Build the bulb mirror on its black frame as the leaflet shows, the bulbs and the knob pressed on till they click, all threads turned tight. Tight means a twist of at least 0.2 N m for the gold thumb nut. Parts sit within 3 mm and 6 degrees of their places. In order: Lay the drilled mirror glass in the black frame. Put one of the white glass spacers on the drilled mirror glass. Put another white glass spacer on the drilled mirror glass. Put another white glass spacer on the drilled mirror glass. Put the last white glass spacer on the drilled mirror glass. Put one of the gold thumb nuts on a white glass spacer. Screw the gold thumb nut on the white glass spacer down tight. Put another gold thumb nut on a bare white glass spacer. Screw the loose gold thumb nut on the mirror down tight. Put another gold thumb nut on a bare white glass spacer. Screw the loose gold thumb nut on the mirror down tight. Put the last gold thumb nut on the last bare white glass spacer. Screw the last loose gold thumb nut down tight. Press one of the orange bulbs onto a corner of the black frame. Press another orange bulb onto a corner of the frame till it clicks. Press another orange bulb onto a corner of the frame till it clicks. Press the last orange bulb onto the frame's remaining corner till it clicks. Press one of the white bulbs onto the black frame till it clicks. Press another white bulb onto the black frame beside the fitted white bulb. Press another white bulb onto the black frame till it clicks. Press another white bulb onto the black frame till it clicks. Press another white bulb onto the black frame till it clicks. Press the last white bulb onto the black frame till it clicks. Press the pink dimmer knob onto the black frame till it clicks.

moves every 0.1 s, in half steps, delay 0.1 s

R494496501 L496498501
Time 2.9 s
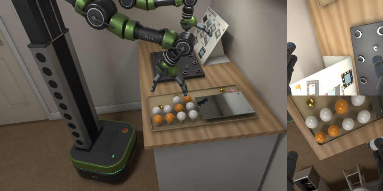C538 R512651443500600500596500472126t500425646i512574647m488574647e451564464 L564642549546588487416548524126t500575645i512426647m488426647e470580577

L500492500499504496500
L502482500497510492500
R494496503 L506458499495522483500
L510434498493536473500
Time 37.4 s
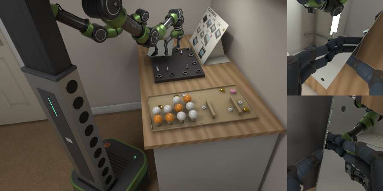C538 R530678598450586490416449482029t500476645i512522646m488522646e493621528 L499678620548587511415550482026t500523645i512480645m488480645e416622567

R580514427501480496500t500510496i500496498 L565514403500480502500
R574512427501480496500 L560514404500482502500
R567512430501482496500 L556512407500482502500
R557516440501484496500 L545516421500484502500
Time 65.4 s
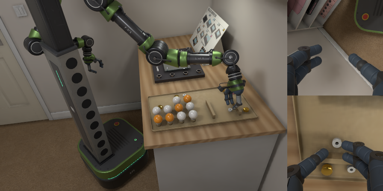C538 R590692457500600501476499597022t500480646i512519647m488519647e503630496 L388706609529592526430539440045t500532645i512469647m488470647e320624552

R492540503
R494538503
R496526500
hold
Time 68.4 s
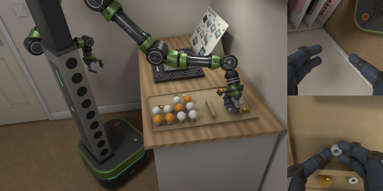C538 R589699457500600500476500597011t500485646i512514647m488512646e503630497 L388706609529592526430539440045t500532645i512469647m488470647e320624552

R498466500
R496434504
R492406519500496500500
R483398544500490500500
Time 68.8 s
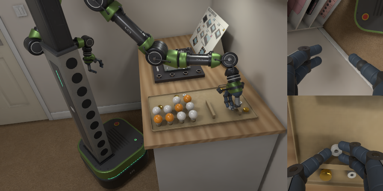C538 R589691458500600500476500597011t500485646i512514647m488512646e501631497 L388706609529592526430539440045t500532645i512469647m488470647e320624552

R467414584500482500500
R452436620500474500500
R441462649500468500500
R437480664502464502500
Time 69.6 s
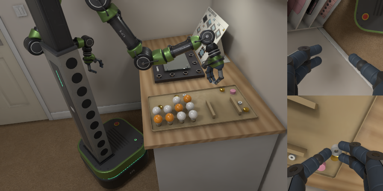C538 R574679500500600500446500584010t500485646i512514647m488512646e481645513 L388706609529592526430539440045t500532645i512469647m488470647e320624553

R431500678500462500500
R431500678502462500500
R430500676502462502500
R432500676502462502500
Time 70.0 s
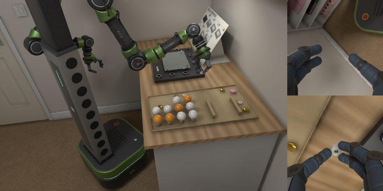C538 R564679524501600499432501573010t500485646i512514647m488512646e473648518 L388706609529592526430539440045t500532645i512469647m488470647e320624553

R434500674502462502500
R435504666502464502500
R446512638502470502500
R459522603502476500500
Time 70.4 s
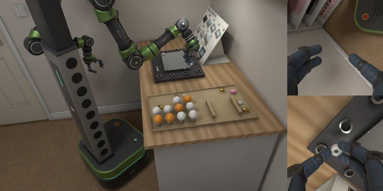C538 R554679551500600499419500559010t500486646i512514647m488512646e467649524 L388706610529592526430539440045t500532645i512469647m488470647e320624553

R475520563
hold
hold
hold
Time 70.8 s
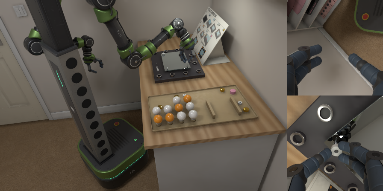C538 R551681561500600500414500552010t500486646i512514647m488512646e465649526 L388706610529592525430539440045t500532645i512469647m488470647e320624553

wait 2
R500502498
R502506498500500502500
R502510498
R502512498
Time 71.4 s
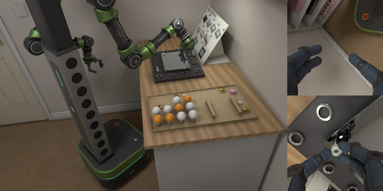C538 R551682561500600500414500552010t500486646i512514647m488512646e465649526 L388706610529592525430539440045t500532645i512469647m488470647e320624553

R500514498
R500514498
R500516500
R500516500
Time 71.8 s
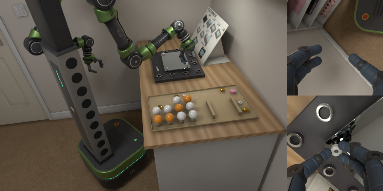C538 R551685561499600500414499552010t500486646i512514647m488512646e465649526 L388706610529592525430539440045t500532645i512469647m488470647e320624553

R498516500
R498514500
R498514500
R498514498
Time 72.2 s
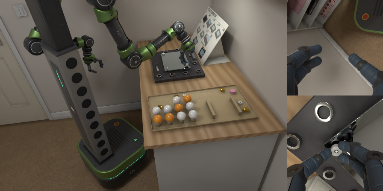C538 R551687561499600500414499552010t500486646i512514647m488512646e465649526 L388706610529592525430539440045t500532645i512469647m488470647e320624553

hold
hold
hold
hold
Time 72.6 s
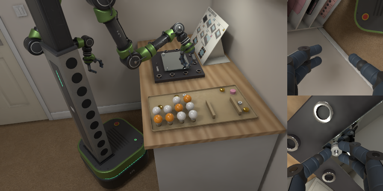C538 R551689561499600500414499552010t500486646i512514647m488512646e464649525 L388706610529592525430539440045t500532645i512469647m488470647e320624553

hold
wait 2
R500500498
hold
hold
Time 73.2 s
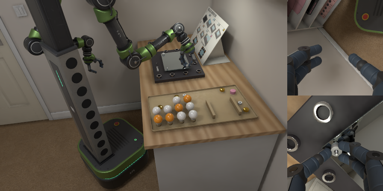C538 R551689561499600500414499552010t500486646i512514647m488512646e464649525 L388706610529592525430539440045t500532645i512469647m488470647e320624553

Rt500503499i500498500
Rt500501500i500499500m500499500
Rt500499500i500501500m500501500
Rt500497500i500502500m500502500
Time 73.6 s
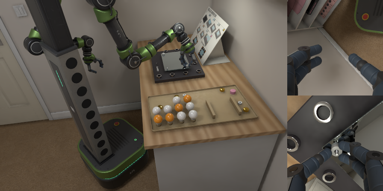C538 R551689561499600500414499552011t500486646i512514647m488513647e464649525 L388706610529592525430539440045t500532645i512469647m488470647e320624553

Rt500496500i500503500m500504500
Rt500495500i500505500m500505500
Rt500491500i500506500m500508500
Rt500491500
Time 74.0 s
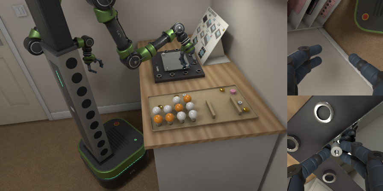C538 R551689561499600500414499552019t500482645i512518647m488517647e464649525 L388706610529592525430539440045t500532645i512469647m488470647e320624553

Rt500492500
Rt500497500
R500494500t500504500i500498500m500498500
R504472500500504498500t500504499i500497499m500497499
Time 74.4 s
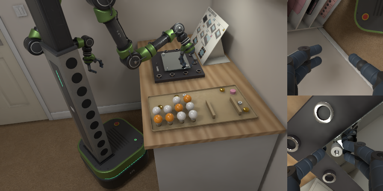C538 R551689561499600500414499552031t500474646i512521647m488522647e464649525 L388706610529592525430539440045t500532645i512469647m488470647e320624553

R512452497500514498500t500504499
R529450493502532496500t500503499i500497499m500497499
R549464489503554494500t500501500i500499500m500500501
R571482484505576491500t500502500i500499500m500499500
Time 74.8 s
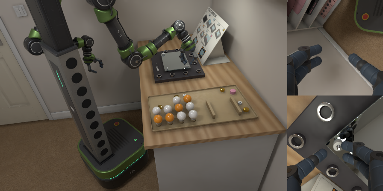C538 R553684561500600500418500557024t500478645i512518646m488519646e467648527 L388706610529592525430539440045t500532645i512469647m488470647e320624553

R584492481509592489500i500499500
R592496478512600483500t500501501i500501501m500500501
R592496476518602478500t500501500i500499500m500498500
R588496473523602473500t500499500i500501500m500501500
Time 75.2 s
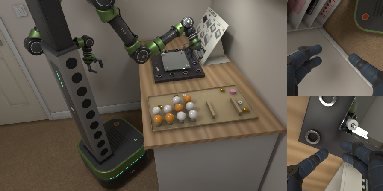C538 R565682559506600504451500587021t500480645i512518646m488519646e478644531 L388706610529592525430539440045t500532645i512469647m488470647e320624553

R581498471527602471500t500500501i500501500
R575498466531600471500m500501500
R566498463535598470500
R560498459539598472500
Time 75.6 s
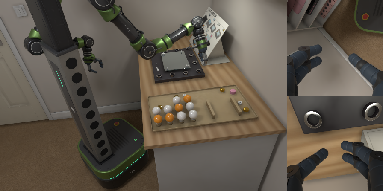C538 R580682554527596509509488599022t500480646i512519646m488519646e489638532 L388706610529592525430539440045t500532645i512469647m488470647e320624553

R554500456544598475500t500500499
R549498452546598481500
R541498447547596485500
R534498444549596491500
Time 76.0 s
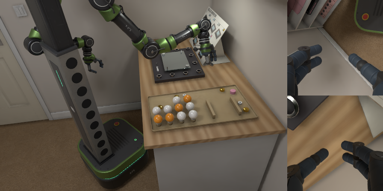C538 R590682547545589512554463575022t500480645i512519646m488519646e493637527 L388706610529592525430539440045t500532645i512469647m488470647e320624553

R528500441552596494500
R520498440552596500500
R512498438553596504500
R503498437551594509500
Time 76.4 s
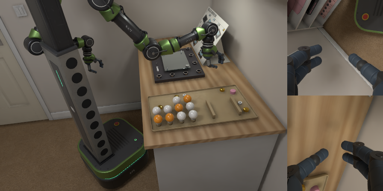C538 R594682539553584510578447534022t500480645i512519646m488519646e495637523 L388706609529592525430539440045t500532645i512469647m488470647e320624553

R495498436552594513500
R485496437550594517500
R477496436549596521500
R471496437545596525500
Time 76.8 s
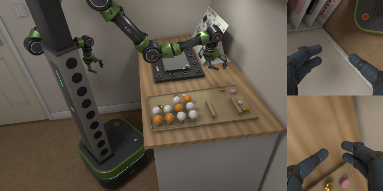C538 R594682528551586506582453469022t500480645i512519646m488519646e494638514 L388706609529592525430539440045t500532645i512469647m488470647e320624553

R465496437541596530500
R457496440538596534500
R452496443534596537500
R444498446530596539500
